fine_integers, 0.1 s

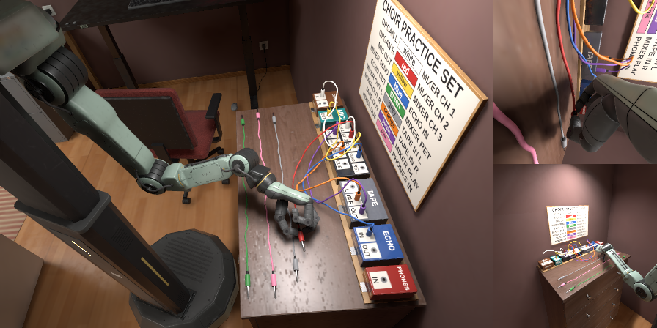R 53 -629 26, -73 -38 -56, 45 -89 3, 0, tips 21 43 128, 24 70 130, 8 53 77, -14 50 69. Base. Camera -319 -712 797, 57 32 -76, 36 -92 -12
5314,-62856,2619,25182,5788,-13246,0,2147,4286,12837,2430,6971,13022,824,5260,7703,-1382,5007,6909,0,0,0

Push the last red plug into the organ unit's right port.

6530,-62691,6661,25402,5061,-12747,0,2542,6316,11635,2841,5106,11854,824,5330,7613,-1380,5061,6786,1,0,2
